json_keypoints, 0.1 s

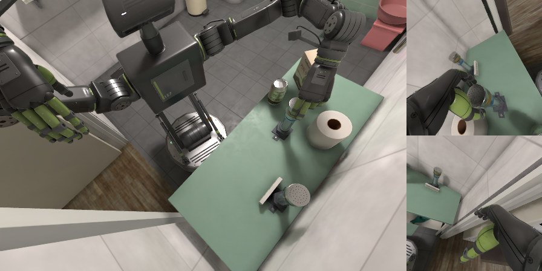R 277 -256 450, 0 0 -100, 100 0 0, 96, tips 15 -12 123, 21 106 124, 4 106 125, -13 107 122, -28 104 102. L 464 283 206, 0 0 -100, -56 83 0, 67, tips 15 -6 124, 24 -87 125, 6 -87 125, -10 -42 60, -22 -40 54. Camera 615 -92 743, -40 10 -91, 52 84 -14
{"right": {"points": [276.9, -255.8, 570.5, 218.7, -255.8, 450.6, 334.7, -255.9, 450.4], "thumb": [14.9, -12.0, 123.1], "index": [21.1, 105.6, 124.2], "middle": [3.9, 106.3, 125.3], "ring": [-12.5, 106.7, 121.6], "little": [-28.2, 104.4, 102.2]}, "left": {"points": [464.6, 283.0, 325.9, 440.2, 319.0, 206.0, 488.8, 247.4, 205.8], "thumb": [15.1, -5.9, 124.4], "index": [23.8, -87.4, 125.4], "middle": [6.4, -87.5, 125.2], "ring": [-10.3, -42.1, 60.0], "little": [-21.8, -40.2, 54.3]}}

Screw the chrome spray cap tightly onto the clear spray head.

{"right": {"points": [276.0, -255.8, 570.8, 217.8, -255.6, 450.8, 333.8, -255.8, 450.7]}, "left": {"points": [463.9, 282.7, 327.1, 426.8, 305.6, 207.2, 500.5, 259.8, 207.0], "thumb": [14.9, -5.3, 124.4], "index": [23.8, -88.3, 125.4], "middle": [6.3, -88.0, 124.9], "ring": [-10.4, -42.1, 62.0], "little": [-21.0, -39.0, 58.3]}}
